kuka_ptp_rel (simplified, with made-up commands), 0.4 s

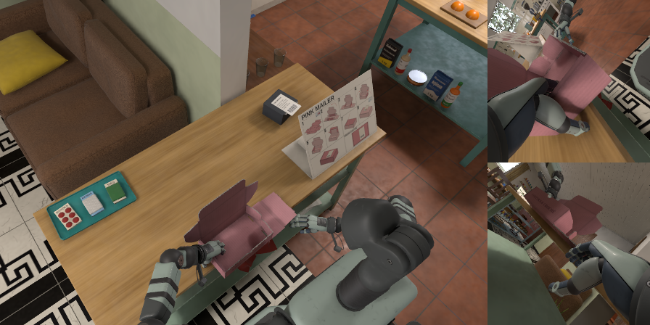R joints 28 51 61 67 -73 -26 -105, 358 -235 773, 50 52 -69, 47 50 73, 57, tips 13 5 105, 18 74 106, 3 74 105, -10 74 102. L joints 57 45 99 93 49 -3 -137, 429 115 834, 1 -1 -100, -9 100 -1, 62, tips 12 -2 104, 18 -77 105, 3 -77 105, -11 -77 102. Torso joints 817. Base. Camera 47 333 2120, 42 -36 -83, -59 -81 5

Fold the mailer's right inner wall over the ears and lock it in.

R: PTP_REL {A1 7.56, A2 4.84, A3 -4.42, A4 10.00, A5 3.50, A6 1.68, A7 -3.43}
R: GRIP(56.8)
L: GRIP(69.1)
